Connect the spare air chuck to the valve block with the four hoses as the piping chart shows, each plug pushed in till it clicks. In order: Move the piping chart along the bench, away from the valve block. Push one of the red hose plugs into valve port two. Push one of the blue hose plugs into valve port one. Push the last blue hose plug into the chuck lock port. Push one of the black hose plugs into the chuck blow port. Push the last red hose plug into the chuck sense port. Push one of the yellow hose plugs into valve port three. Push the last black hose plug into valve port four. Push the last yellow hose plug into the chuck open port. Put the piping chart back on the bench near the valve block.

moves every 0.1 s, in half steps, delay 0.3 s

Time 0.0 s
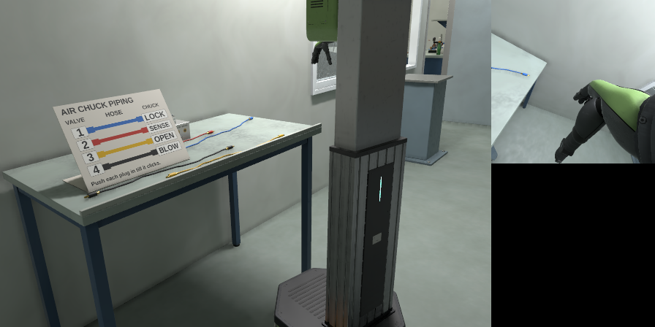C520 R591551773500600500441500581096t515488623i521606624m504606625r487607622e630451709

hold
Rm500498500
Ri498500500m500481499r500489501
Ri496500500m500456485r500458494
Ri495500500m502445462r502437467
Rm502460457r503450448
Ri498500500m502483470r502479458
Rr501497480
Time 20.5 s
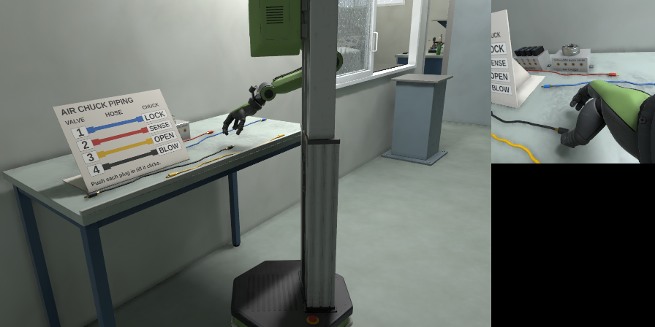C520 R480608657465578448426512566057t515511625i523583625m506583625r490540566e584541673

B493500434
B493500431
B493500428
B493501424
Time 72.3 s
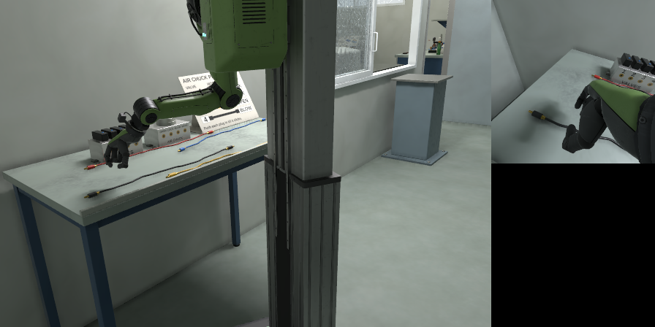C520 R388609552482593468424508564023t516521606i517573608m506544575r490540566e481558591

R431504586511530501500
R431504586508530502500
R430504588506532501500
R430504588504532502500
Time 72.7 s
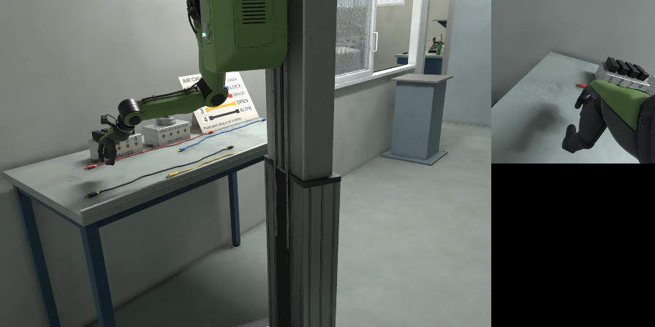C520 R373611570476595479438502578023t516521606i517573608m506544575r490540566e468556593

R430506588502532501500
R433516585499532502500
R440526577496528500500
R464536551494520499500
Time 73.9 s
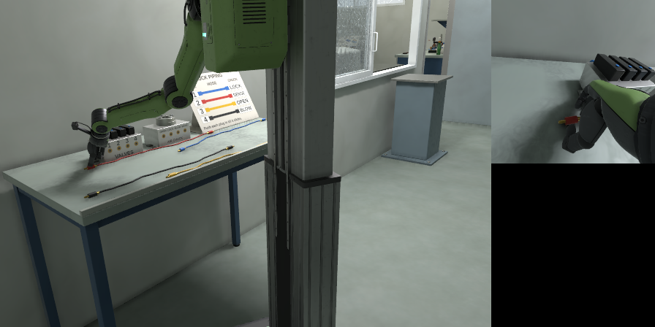C520 R348621601471595489474503596023t516521606i517573608m506544575r490540566e441554583

R503506508501498503500
R502508505
R501510503500498500500
R500512500498500499500
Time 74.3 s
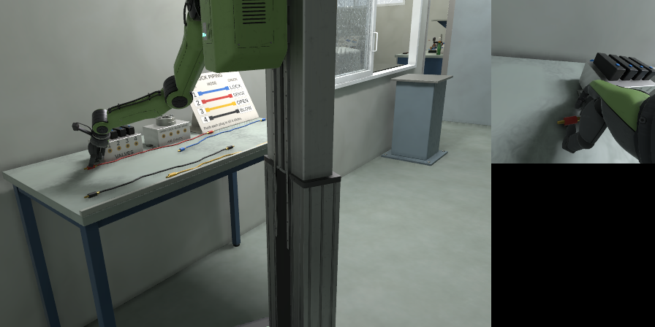C520 R349622602471595489474503596023t516521606i517573608m506544575r490540566e441554583

R501512498
R501510498
R500508500
R500508500498500499500
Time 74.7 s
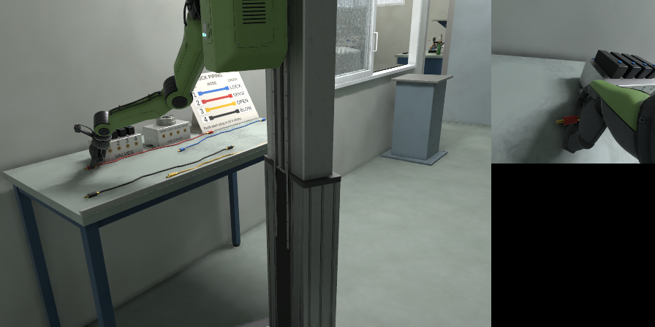C520 R349624602470595488473503596023t516521606i517573608m506544575r490540566e441554583

R500510500
R500512500
R501514498
R498500499500500500500i499501501
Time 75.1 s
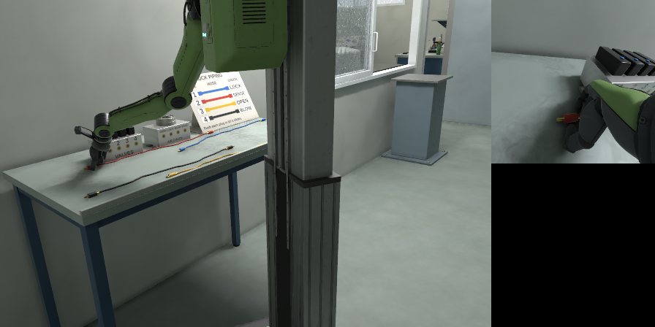C520 R349626602470595488473504596023t516521606i517573607m506544575r490540566e440554582

R499500497
Ri499501501
R501504498
hold
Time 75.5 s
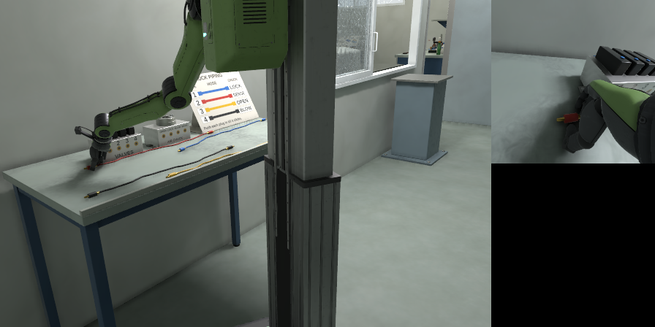C520 R349626603470595488473504596023t516521606i517573607m506544575r490540566e440554581

hold
hold
hold
R501500494501498498500
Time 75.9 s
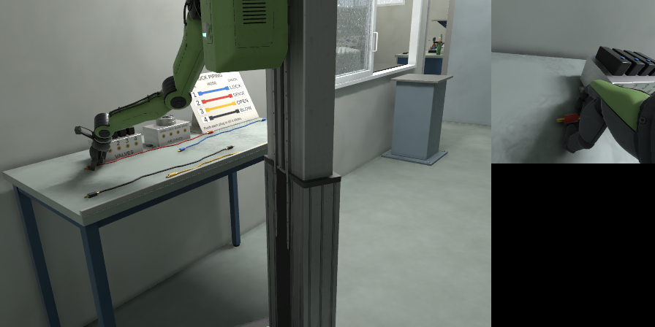C520 R349626602470595488473504596023t516521606i517573607m506544575r490540566e440554581

R501498489501496498500
R500502491
R500506496i500500501
R499508497
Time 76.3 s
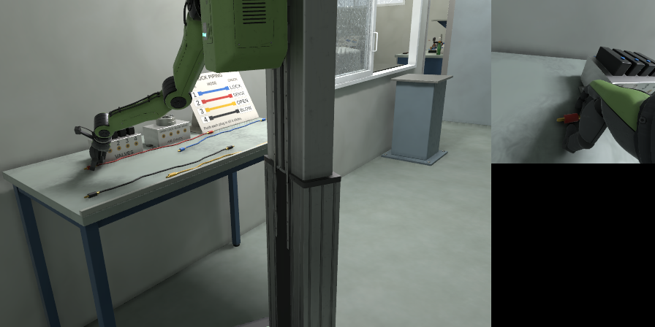C520 R349626602471595488472504596023t516521606i516573608m506544575r490540566e440554581

R499506497498500499500
hold
Rt500504501i500496501
Rt501505500i501495500
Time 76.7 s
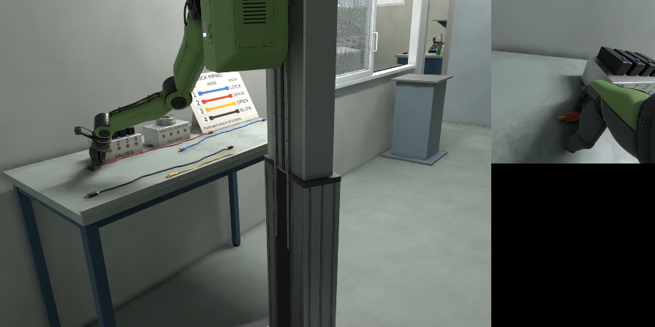C520 R349626601471595487471504596023t516521606i517573607m506544575r490540566e440555581

Rt501504500i501495500
Rt501503500i501495500
hold
Rt500502500i500496501
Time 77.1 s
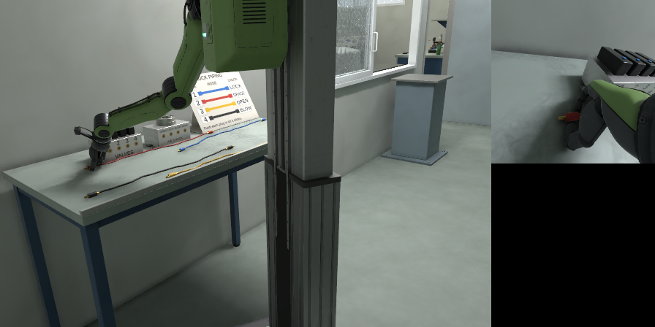C520 R349626601471595487471504596018t517523607i517570607m506544575r490540566e440555581

Rt500502500i500496501
Rt500503500i500496501
Rt500503500i500495500
R501506498t500504500i500495500
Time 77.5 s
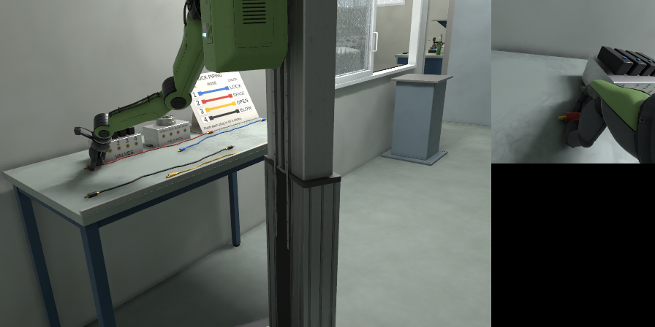C520 R348626601471595487471504596012t517527606i518565607m506544575r490540566e440555581

Rt500502500i500500501
Rt501505498i501495498m500500499r500500499
Rt501510495i502490495m500500497r500500497
Rt502515492i503485492
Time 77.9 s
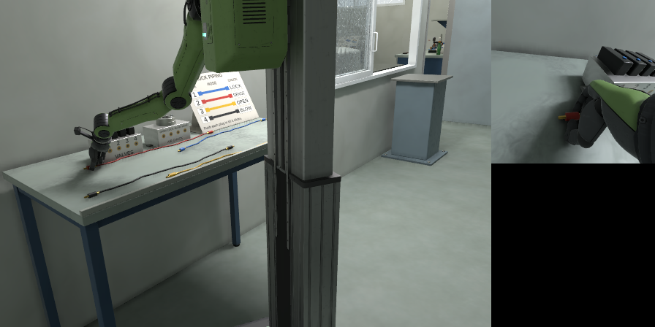C520 R348626601471595487471504596007t517530607i518561607m506544574r490540566e440555581

R501502498i502488494m500500497r500500497
R501494498500500500500i502488495m500500497r500500497
R501486498502500501500t501513494m500500497
R498474499504500502500t500508496i501491496m500500497r500500497
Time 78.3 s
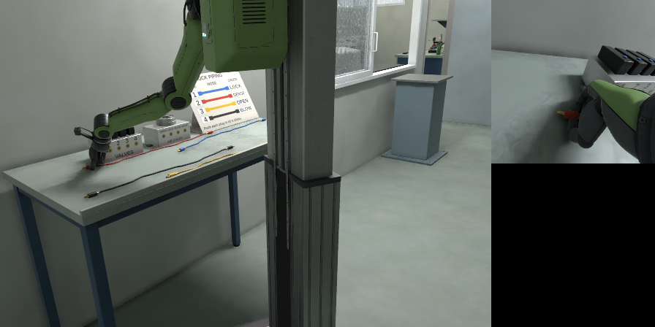C520 R348627601471595487471504596002t518533605i519558606m506543572r490540563e440555581

R498464499504502502500t500504498i501495498m500500497
R500454500506502501500m500500497r500501497
R500452500506502501500m500500497r500501497
R501468498i501494497m500500497
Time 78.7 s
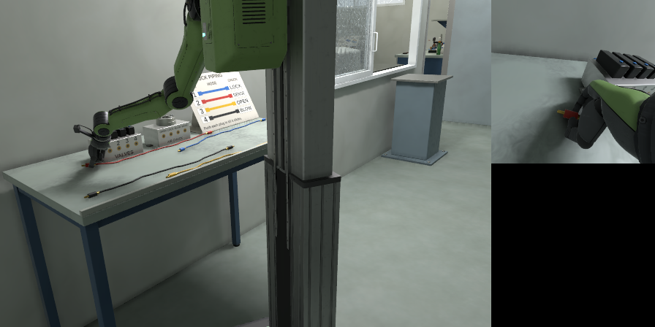C520 R348623601471595488471503596002t518534606i518558607m506544568r490540560e441554582

Rt500505497i501493496m500501498r500501498
Ri501494497
Rt500504498m500501499r500502499
hold
